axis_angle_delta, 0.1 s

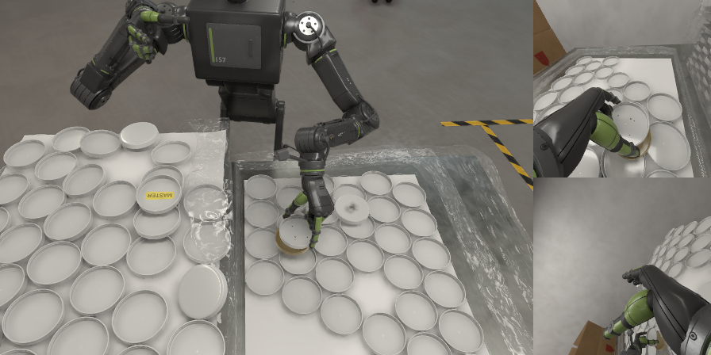R 410 -85 480, 44 89 15, 90 -44 -3, 96, tips 15 -12 123, 21 106 124, 4 106 125, -13 107 122, -28 104 102. L 617 241 89, 31 -35 -88, -75 -66 -1, 64, tips 15 7 124, 15 -99 125, 6 -45 62, -10 -42 56, -22 -42 51. Camera 1166 217 880, -67 -7 -74, -11 99 1

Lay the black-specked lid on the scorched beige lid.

right position: 0.0 0.0 0.0; rotation: -0.32 -0.94 -0.14 0.1
left position: -0.6 -1.0 -1.2; rotation: -0.40 0.64 -0.66 0.3; gripper: 4.8; thumb: 0.0 -1.4 0.2; index: 0.0 1.4 0.2; middle: 0.0 0.1 0.1; ring: 0.0 0.1 0.1; little: 0.0 0.0 0.0
